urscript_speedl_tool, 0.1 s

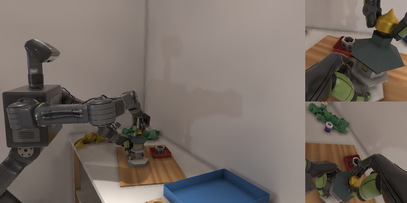R -62 382 1180, -2 100 2, 54 0 84, 22, tips 15 28 125, 24 64 126, 6 67 125, -10 40 66, -21 39 60. L -73 528 1198, 47 74 -49, -72 1 -69, 43, tips 22 -7 125, 17 -86 126, 6 -44 72, -10 -41 64, -22 -39 58. Base. Camera 569, 1 18 98, 100 -3 0

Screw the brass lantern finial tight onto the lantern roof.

speedl(in_tool([0.003, 0.000, -0.005, 0.08, 0.02, 0.85]), a=5) # right
rq_move(240) # right
set_thumb([0.010, 0.114, -0.023]) # right
set_index([-0.010, -0.043, -0.010]) # right
set_middle([0.000, -0.051, -0.023]) # right
set_ring([0.000, 0.000, -0.021]) # right
set_little([-0.002, 0.000, -0.021]) # right
speedl(in_tool([0.000, 0.000, 0.000, 0.00, 0.00, 0.00]), a=5) # left
rq_move(140) # left
set_thumb([0.000, 0.000, 0.000]) # left
set_index([0.000, 0.000, 0.000]) # left
set_middle([0.000, 0.000, 0.000]) # left
set_ring([0.000, 0.000, 0.000]) # left
set_little([0.000, 0.000, 0.000]) # left
set_base([0.000, 0.000, 0.00])
